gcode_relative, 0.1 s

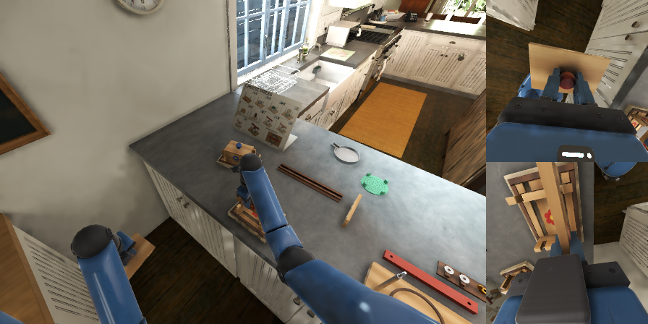R 577 -23 129, -1 0 -100, -77 64 0, 16. L 361 379 143, 20 11 -97, 85 -51 11, 29. Base. Head 0 45. Camera 113 1 829, 71 0 -71, 0 -100 0

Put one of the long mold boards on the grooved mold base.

T1 G91 G1 X0.3 Y0.8 Z-1.6 A0.0 B0.0 C0.0 S0.1
T2 G91 G1 X0.0 Y0.0 Z0.0 A0.0 B0.0 C0.0 S0.0
